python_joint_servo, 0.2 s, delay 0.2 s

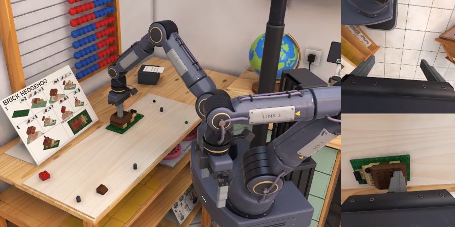R joints 44 35 -10 82 -9 48 -2, 360 -590 88, 0 0 -100, 69 72 0, 0. L joints -14 -22 -5 121 -22 85 13, 241 270 337, 0 0 -100, 0 100 0, 110. Torso joints 535. Base. Camera 564 1016 1021, -23 -83 -50, -97 26 1
right.servo_j([0.766, 0.607, -0.172, 1.435, -0.163, 0.834, -0.035])
right.gripper.move(0.000)
left.servo_j([-0.246, -0.383, -0.083, 2.116, -0.378, 1.478, 0.219])
left.gripper.move(0.110)
torso.move(0.535)
base.move(0.000, 0.000, 0.000)

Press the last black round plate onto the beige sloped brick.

right.servo_j([0.796, 0.581, -0.169, 1.419, -0.155, 0.872, -0.075])
right.gripper.move(0.021)
left.servo_j([-0.246, -0.383, -0.081, 2.115, -0.377, 1.480, 0.220])
